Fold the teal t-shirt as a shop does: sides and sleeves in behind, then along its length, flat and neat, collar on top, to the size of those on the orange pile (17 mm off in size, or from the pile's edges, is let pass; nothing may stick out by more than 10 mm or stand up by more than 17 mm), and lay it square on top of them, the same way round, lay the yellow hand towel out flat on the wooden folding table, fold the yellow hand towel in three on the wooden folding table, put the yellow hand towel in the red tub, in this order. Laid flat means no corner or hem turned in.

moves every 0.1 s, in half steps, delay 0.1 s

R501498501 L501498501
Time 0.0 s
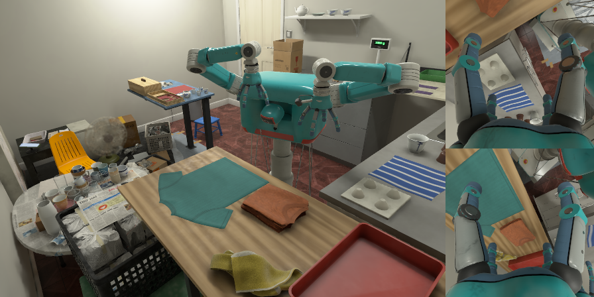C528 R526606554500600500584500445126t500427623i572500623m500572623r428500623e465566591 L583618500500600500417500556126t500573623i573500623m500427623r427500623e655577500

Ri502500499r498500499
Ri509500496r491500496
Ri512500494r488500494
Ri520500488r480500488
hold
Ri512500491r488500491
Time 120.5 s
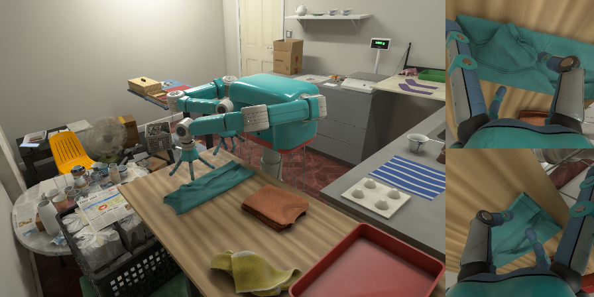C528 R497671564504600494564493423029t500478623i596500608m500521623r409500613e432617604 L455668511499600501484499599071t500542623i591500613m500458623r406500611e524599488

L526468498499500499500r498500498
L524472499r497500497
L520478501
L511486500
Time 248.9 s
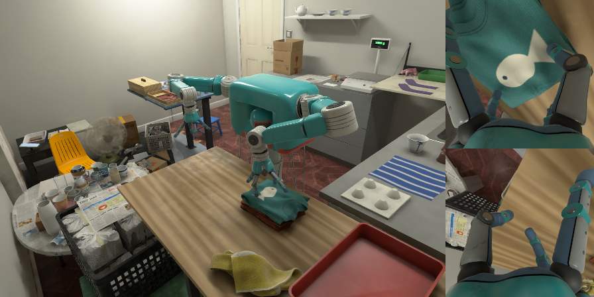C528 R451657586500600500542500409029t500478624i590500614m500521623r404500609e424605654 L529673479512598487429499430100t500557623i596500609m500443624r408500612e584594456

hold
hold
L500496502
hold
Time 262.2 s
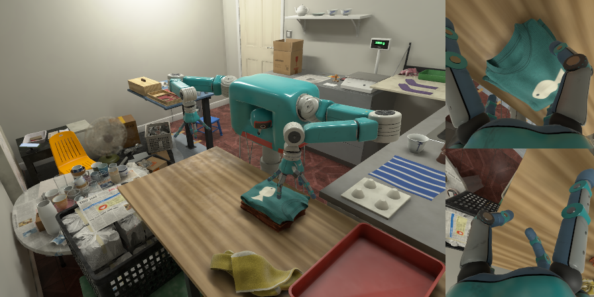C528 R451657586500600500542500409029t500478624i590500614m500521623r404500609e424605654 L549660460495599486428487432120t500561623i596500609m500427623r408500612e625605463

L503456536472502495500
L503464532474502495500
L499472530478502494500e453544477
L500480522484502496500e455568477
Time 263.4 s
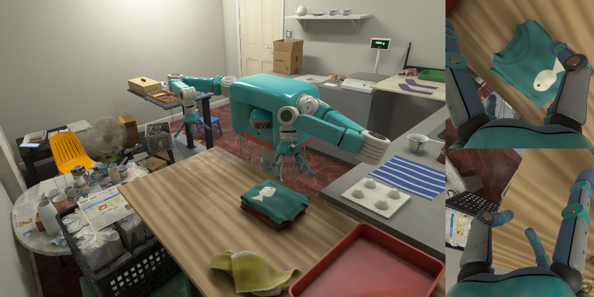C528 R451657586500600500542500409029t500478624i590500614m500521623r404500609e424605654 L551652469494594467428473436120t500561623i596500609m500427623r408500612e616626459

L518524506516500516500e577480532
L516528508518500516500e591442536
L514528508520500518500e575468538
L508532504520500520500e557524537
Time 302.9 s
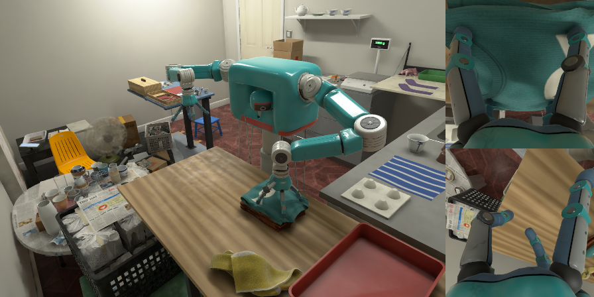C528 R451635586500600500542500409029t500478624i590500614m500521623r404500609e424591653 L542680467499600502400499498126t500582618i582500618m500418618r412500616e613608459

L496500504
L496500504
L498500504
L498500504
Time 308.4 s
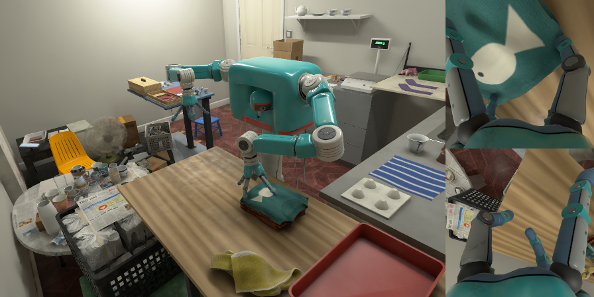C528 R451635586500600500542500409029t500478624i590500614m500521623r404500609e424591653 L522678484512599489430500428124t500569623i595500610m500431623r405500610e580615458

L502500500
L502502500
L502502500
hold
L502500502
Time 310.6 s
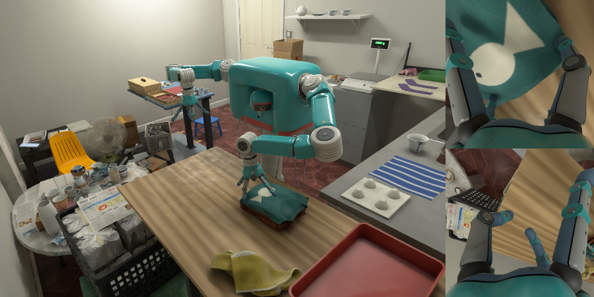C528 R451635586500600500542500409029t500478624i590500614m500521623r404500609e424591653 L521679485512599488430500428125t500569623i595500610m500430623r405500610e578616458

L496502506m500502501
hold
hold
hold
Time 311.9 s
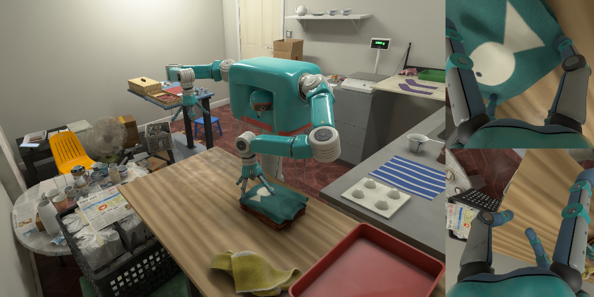C528 R451635586500600500542500409029t500478624i590500614m500521623r404500609e424591653 L520679486513599488430500428124t500569623i595500610m500431623r405500610e577616459

L496500506
L496500506m500503502
hold
hold
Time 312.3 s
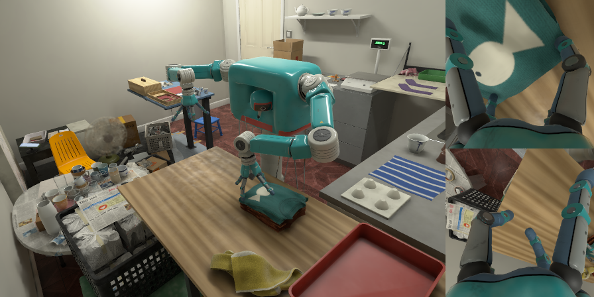C528 R451635586500600500542500409029t500478624i590500614m500521623r404500609e424591653 L519679487513599488430500428124t500569623i595500610m500431623r405500610e576616459

Lm500503501
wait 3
Lm500502500
L500496504
L500478504
L500458502498500502500t500499500
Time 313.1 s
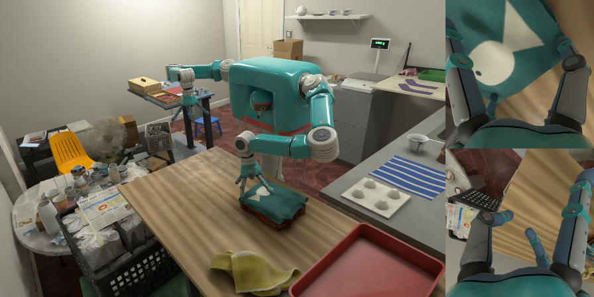C528 R451635586500600500542500409029t500478624i590500614m500521623r404500609e424591653 L519679487513599489430501428123t500568623i595500610m500432624r405500610e576616459

L502442500494502502500
L506436498492506504500t500501500m500499500
L514432494490508504500m500498500
L520430490486508506500
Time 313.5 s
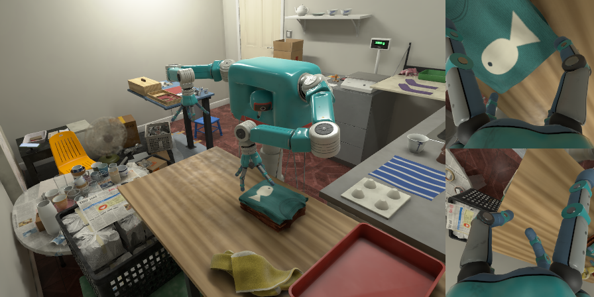C528 R451635586500600500542500409029t500478624i590500614m500521623r404500609e424591653 L520665486509598483428495431123t500568623i595500610m500432624r405500610e577609457

L528430483486508506500
L536432479486510506500e538432485
L543438475486510506500e550424487
L547444473488508504500e558438493
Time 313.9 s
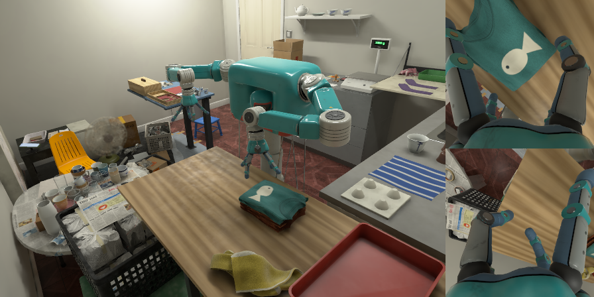C528 R451635586500600500542500409029t500478624i590500614m500521623r404500609e424591653 L526652482503596473424485437124t500569623i595500610m500431624r405500610e582600455

L549452471490508504500
L547462471490508504500
L545470475490506504500
L536478481492504502500
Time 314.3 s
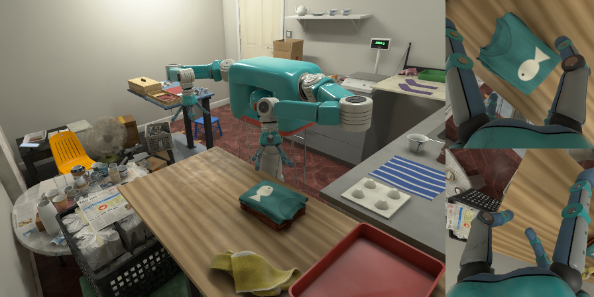C528 R451635586500600500542500409029t500478624i590500614m500521623r404500609e424591654 L537642475498593465421476443124t500569623i595500610m500431624r405500610e599587454

L518488490
hold
L500498500500500500500
hold
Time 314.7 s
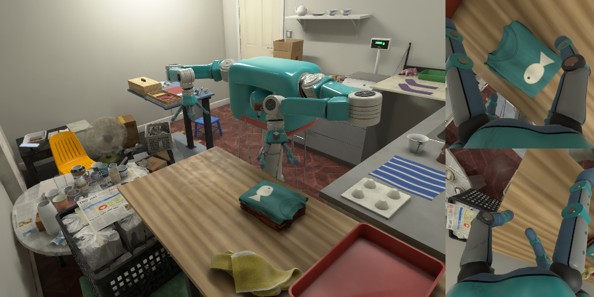C528 R451635586500600500542500409029t500478624i590500614m500521623r404500609e424591654 L539641473497593463421475444124t500569623i595500610m500431624r405500610e602585455

L504500502t500494500i501500499m500505500r499500499
L512506500504498502500t500488500m500511500
L518514500506498506500
L520520502508498506500t500497500m500505501e538522507
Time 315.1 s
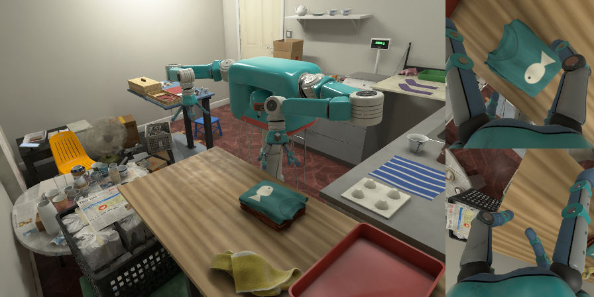C528 R451635586500600500542500409029t500478624i590500614m500521623r404500609e424591653 L541643473496594465422475443105t500559624i595500610m500440624r406500610e606585456

L518520502508498506500t500506499m500498499r498500498
L520522502510498506500t500502499m500502499
Re498500500 L524526501510496508500t500498500m500502499e556610521
L530534501512494508500t500495500m500503500e569628527
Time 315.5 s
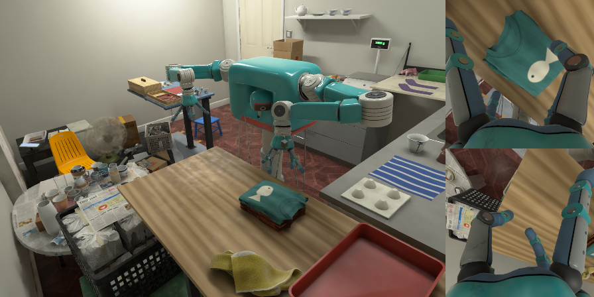C528 R451635586500600500542500409029t500478624i590500614m500521623r404500609e424591653 L544648474492595471423476441105t500560623i595500610m500442623r406500611e614592458

L540542497516492510500t500484501i499500500m500520500r499500499e579586536
L540544495516492512500t500498500i502500498m500501500r497500498
L530542501514492510500t500494500i501500499m500510500r498500499
L520540506514494510500t500506499i503500497m500491499r497500497
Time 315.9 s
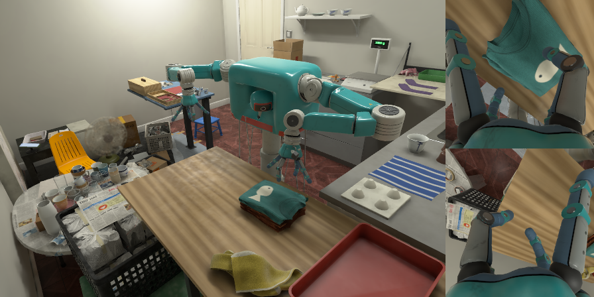C528 R451635587500600500542500409029t500478624i590500614m500521623r404500609e424591654 L551657473486597482428477434090t500553624i593500611m500450624r405500610e628601464

L518542504512494512500i503500497
L518540504506496516500
L516538506500496518500t500502500i502500498r498500498
L512536506496496518500r498500498
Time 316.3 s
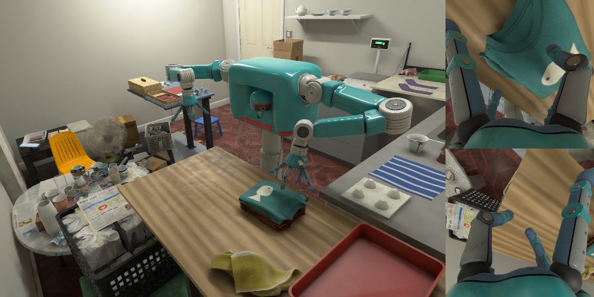C528 R451635586500600500542500409029t500478624i590500614m500521623r404500609e424591654 L555667474476596486433473430099t500556623i592500612m500444623r406500611e637598469

L510532506496496516500i502500498
L508528504496496514500i504500496
L506524502496496514500r498500498
L504516502
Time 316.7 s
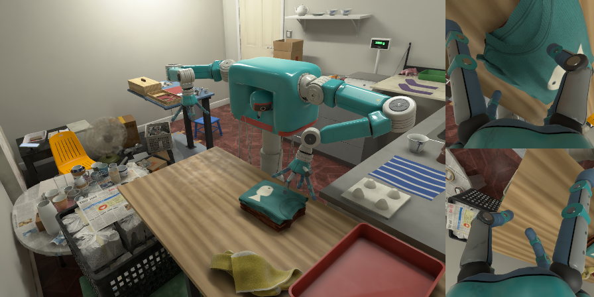C528 R451635586500600500542500409029t500478624i590500614m500521623r404500609e424591654 L556673475467593483438465429100t500557623i592500613m500443623r407500611e641599472

L502506502498498504500
Lr498500498
hold
Lr498500498
L500498498r498500498
L498498494r498500498
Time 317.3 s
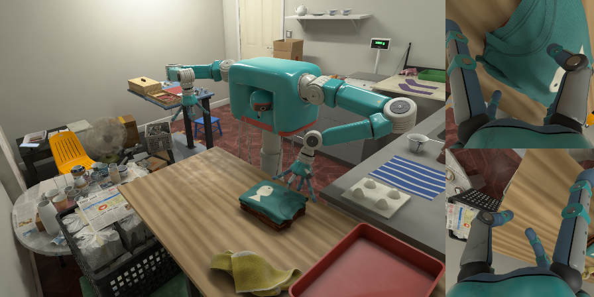C528 R451635586500600500542500409029t500478624i590500614m500521623r404500609e424591654 L556674475465592481440463429100t500557623i592500612m500443623r408500613e643601474

L494498492
L494498490
L494498486500502500500
L494500486r496500497
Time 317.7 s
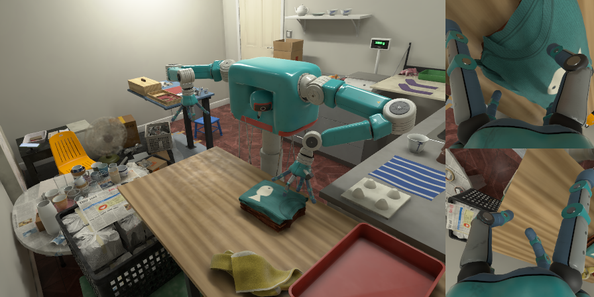C528 R451635586500600500542500409029t500478624i590500614m500521623r404500609e424591654 L555674473465592481440463429100t500557623i592500612m500443623r410500614e642602473

L494500486
L494498486
L496498486r497500497
L498498486r497500497
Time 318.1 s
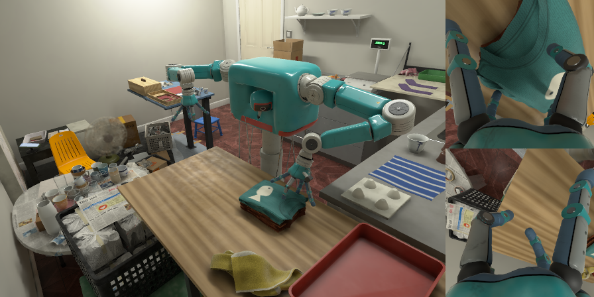C528 R451635586500600500542500409029t500478624i590500614m500521623r404500609e424591654 L553675469465592482440463430100t500557623i592500612m500443623r407500611e641602472

L504498486r497500497
L508496482r498500498
L512496482
L514498482
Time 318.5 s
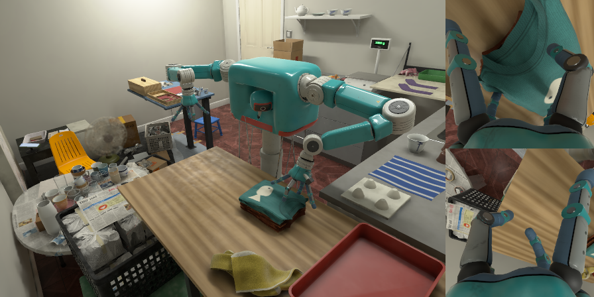C528 R451635586500600500542500409029t500478624i590500614m500521623r404500609e424591654 L554675466464592482440463429100t500557623i592500612m500443623r407500612e641600472

L516498484r496500496
L518498484500500498500
L518498484
L516498486500500500500
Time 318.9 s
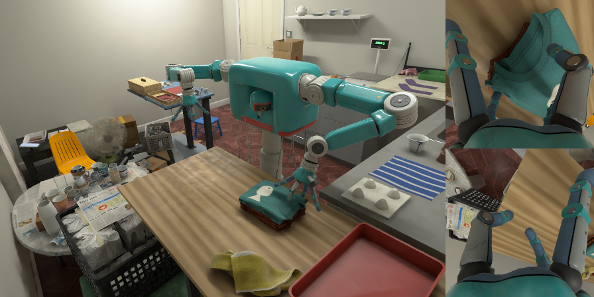C528 R451635586500600500542500409029t500478624i590500614m500521623r404500609e424591654 L557675462465592482439463429100t500557623i592500612m500443623r408500612e642594473

L518498488
L518496488
L516496490
L514496496
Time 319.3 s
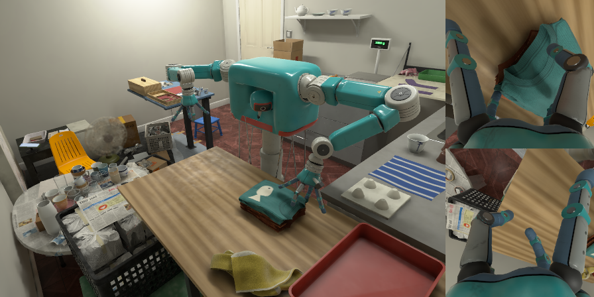C528 R451635586500600500542500409029t500478624i590500614m500521623r404500609e424591654 L561675459465592482439463429100t500557623i592500612m500443623r408500612e642589473

L512496502
L512496508
L512496510
L512496512
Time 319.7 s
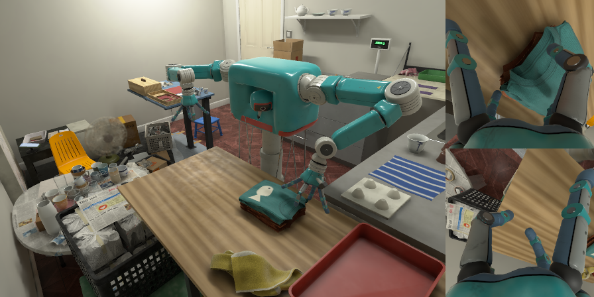C528 R451635586500600500542500409029t500478624i590500614m500521623r404500609e424591654 L563674459465592482439463429100t500557623i592500612m500443623r408500612e642584473

L512494512
L510494514
L508496512
hold
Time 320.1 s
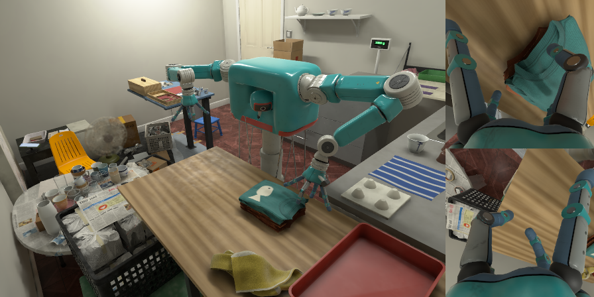C528 R451635586500600500542500409029t500478624i590500614m500521623r404500609e424591654 L566674462465592482439463430100t500557623i592500612m500443623r408500612e641579474

hold
hold
L502490500504500496500
L502482502510502492500
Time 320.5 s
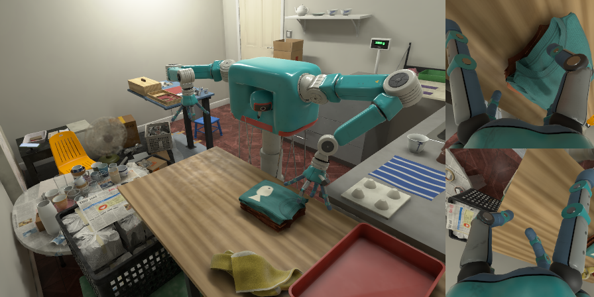C528 R451635586500600500542500409029t500478624i590500614m500521623r404500609e424591654 L566674462465592482439464429100t500557623i592500612m500443623r408500612e639576473

L502476502512502488500
L504476502514502486500
L504476502516502484500
L504480502518502484500
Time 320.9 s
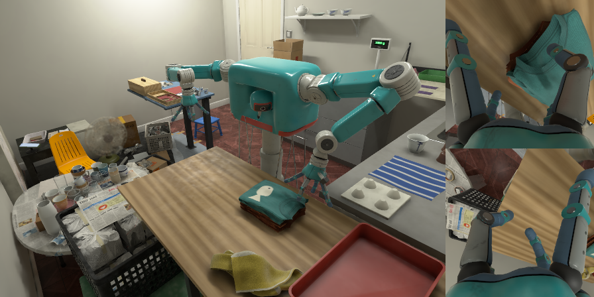C528 R451635586500600500542500409029t500478624i590500614m500521623r404500609e424591654 L567669463474596492435476428100t500557623i592500612m500443623r408500612e636571473

L504486502522504482500
L504492502524504481500
L504500504526504479500
L502504502526506477500
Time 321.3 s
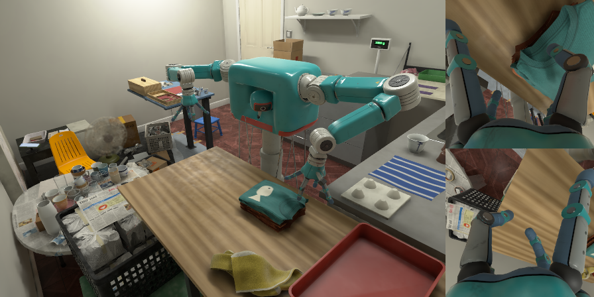C528 R451635586500600500542500409029t500478624i590500614m500521623r404500609e424591654 L567667463487599508432497427100t500557623i592500612m500443623r408500612e639586471

L502506502526506479500
L504508502524504481500
L504510504520504484500
L502510504516504488500
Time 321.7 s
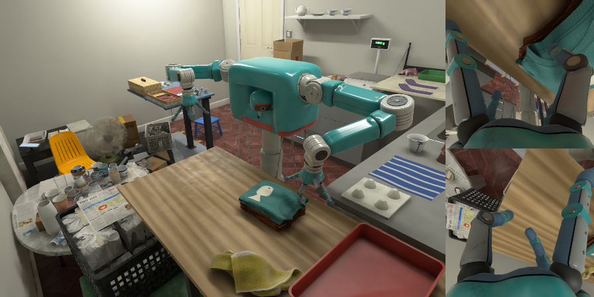C528 R451635586500600500542500409029t500478624i590500614m500521623r404500609e424591654 L568669464502596526430520431100t500557623i592500612m500443623r408500612e634599468

L500506502508502492500
L500500500
L502498500500500500500
hold
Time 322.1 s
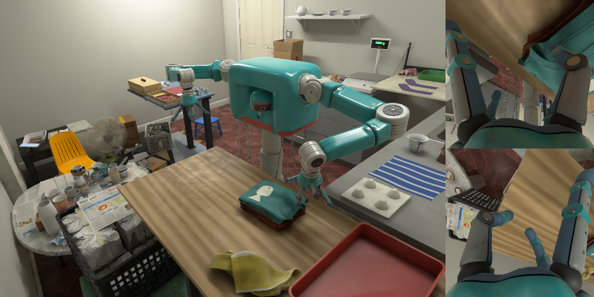C528 R451635586500600500542500409029t500478624i590500614m500521623r404500609e424591654 L568671465507595532430528434100t500557623i592500612m500443623r408500612e632602467

hold
L500502500
L500506500
L502510502
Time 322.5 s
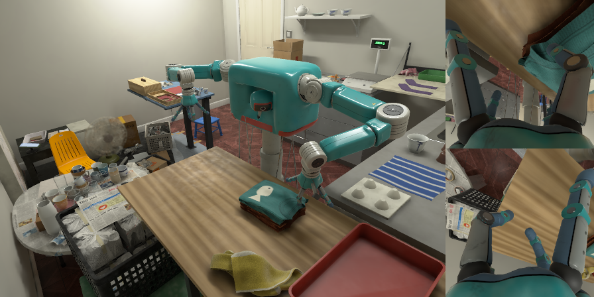C528 R451635586500600500542500409029t500478624i590500614m500521623r404500609e424591654 L568671465507595532430527434100t500557623i592500612m500443623r408500612e632603467

L502510504
L502510504
L502510504
L504508504498498500500
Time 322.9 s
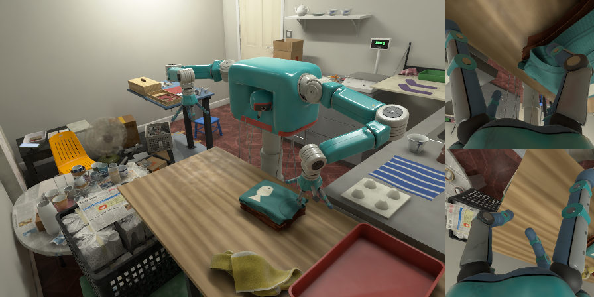C528 R451635586500600500542500409029t500478624i590500614m500521623r404500609e424591654 L568674465507595532430527434100t500557623i592500612m500443623r408500612e632604467

L506504506
L508502510
L512500512
L514500514
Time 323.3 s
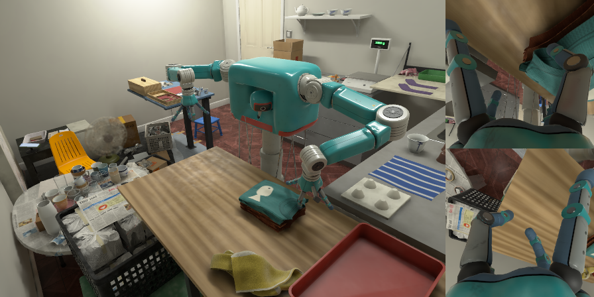C528 R451635586500600500542500409029t500478624i590500614m500521623r404500609e424591654 L569675466507595531431527433100t500557623i592500612m500443623r408500612e633604467

L512498514
L510498512
L510498512
L510496512
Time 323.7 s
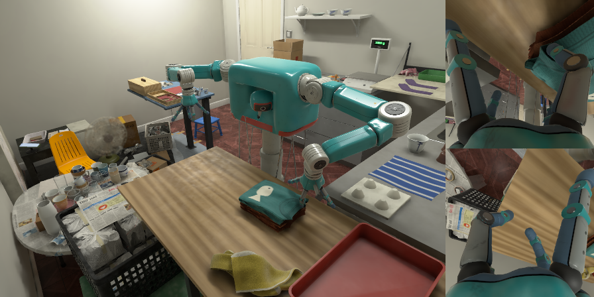C528 R451635586500600500542500409029t500478624i590500614m500521623r404500609e424591654 L572676469507595531431527433100t500557623i592500612m500443623r408500612e635602468

L510496510
L508496508
L506496506
hold
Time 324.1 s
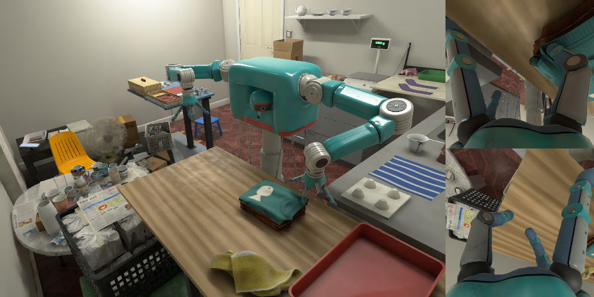C528 R451635586500600500542500409029t500478624i590500614m500521623r404500609e424591654 L574675471507595531431527433100t500557623i592500612m500443623r408500612e637599469

L502498502
hold
hold
L494496490500502500500
L486492480502502500500
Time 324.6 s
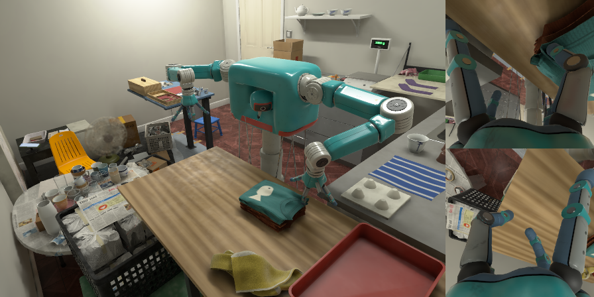C528 R451635586500600500542500409029t500478624i590500614m500521623r404500609e424591654 L574675471507595531430527433100t500557623i592500612m500443623r408500612e637599469

L481482476
L484468480
L488452488
L494442494
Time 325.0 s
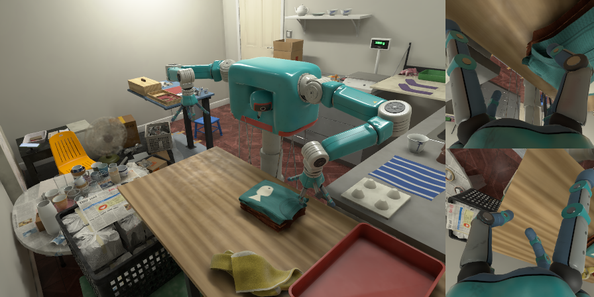C528 R451635586500600500542500409029t500478624i590500614m500521623r404500609e424591654 L570669466507595532430527434100t500557623i592500612m500443623r408500612e634599467

L496440498498500500500
L496444498494502500500
L492448498486504502500
L488454500480504502500
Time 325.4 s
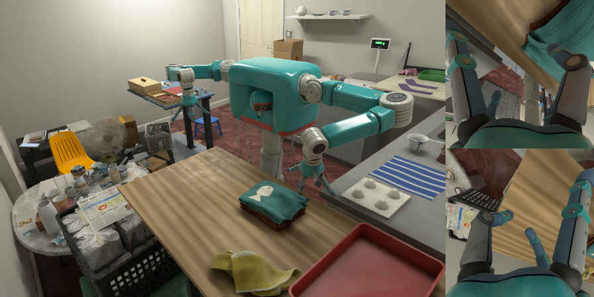C528 R451635586500600500542500409029t500478624i590500614m500521623r404500609e424591654 L569659466507596528429525434100t500557623i592500612m500443623r408500612e634593467

L484458502474506505500
L480460504472506505500
L474460507474506505500
L468464509474506505500
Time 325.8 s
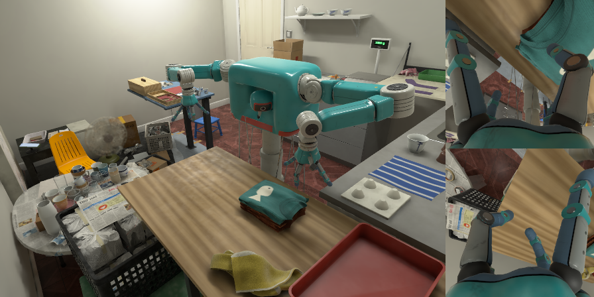C528 R451635586500600500542500409029t500478624i590500614m500521623r404500609e424591654 L565650466505599509426510433100t500557623i592500612m500443623r408500612e634585468

L464468511474506503500
L462472511474504503500
L460474511474504505500
L460478513476506505500
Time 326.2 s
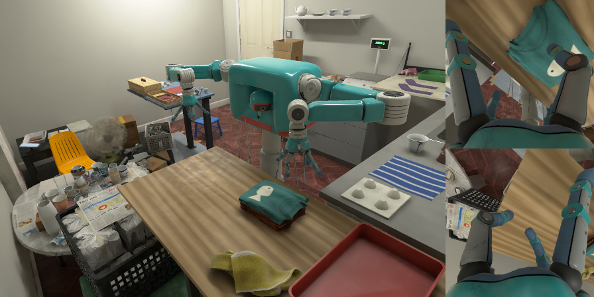C528 R451635586500600500542500409029t500478624i590500614m500521623r404500609e424591654 L555643468502599487423493436100t500557623i592500612m500443623r408500612e626592463

L458482515478506502500
L458486515478504502500e437524475
L460490513480504502500e442508479
L462492513482504502500e446502481
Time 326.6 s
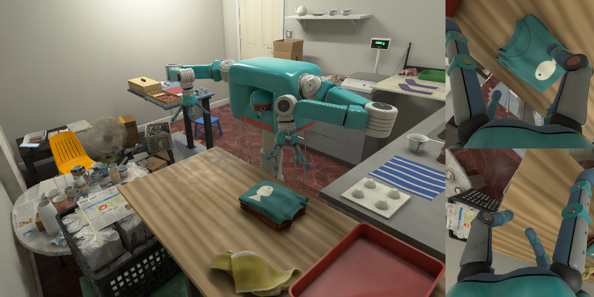C528 R451635586500600500542500409029t500478624i590500614m500521623r404500609e424591654 L546640470499596472421482441100t500557623i592500612m500443623r408500612e613597458

L466494513486504502500e450500485
L472496511488502502500e458496489
L484496506e474496495
hold
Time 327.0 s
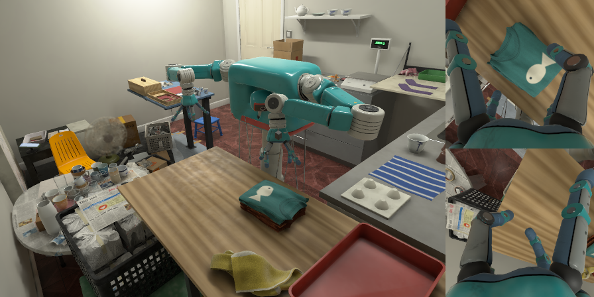C528 R451635586500600500542500409029t500478624i590500614m500521623r404500609e424591654 L540639472497593463421476444100t500557623i592500612m500443623r408500612e604596455

hold
hold
L498500492498508500500t500496500m500505500
L494502482496514498500t500488500m500513500
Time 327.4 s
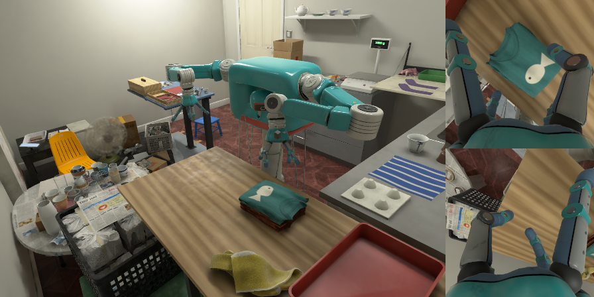C528 R451635586500600500542500409029t500478624i590500614m500521623r404500609e424591654 L540639472497593463420476445100t500557623i592500612m500443623r408500612e604596455

L491504474496518494500m500513500
L487506472496522494500t500491500m500511500
L485506468494524494500
L485506466494526494500t500497500
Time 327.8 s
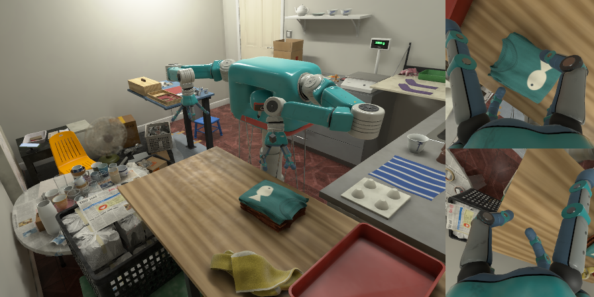C528 R451635586500600500542500409029t500478624i590500614m500521623r404500609e424591654 L537641466495592461412477458076t500545623i592500612m500456623r408500612e605596456

L483506462494530494500t500505500m500505500
L483508460494532492500t500492499i502500498m500519497r498500498
L483508458494532492500t500497500i504500496m500504500r496500497
L481508458494532492500t500487498i502500498m500511498r498500498
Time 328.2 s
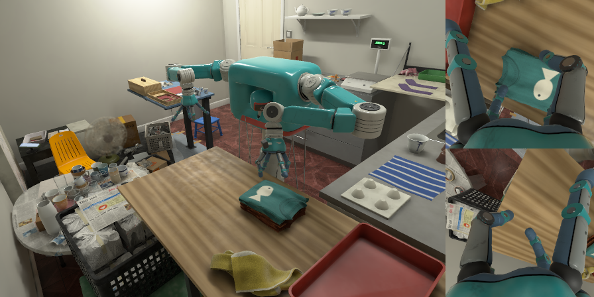C528 R451635586500600500542500409029t500478624i590500614m500521623r404500609e424591654 L533643456490590458403481482059t500541623i592500613m500468622r408500612e607595456

L481508456492534492500t500501500i506500495m500490501r494500495
L479508456492534492500m500491501r497500497
L479506456494534494500
L479508458494534494500i502500498r497500497
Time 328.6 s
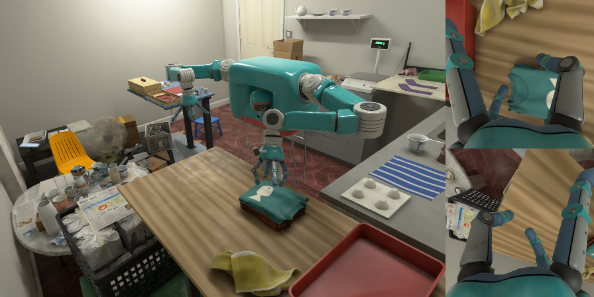C528 R451635586500600500542500409029t500478624i590500614m500521623r404500609e424591654 L528645447484589457401487508067t500541623i596500609m500460623r407500611e608595456

L483508458492532492500
L483508458492532492500r497500497
L483506462494530494500r497500497
L483506464494528494500r497500497
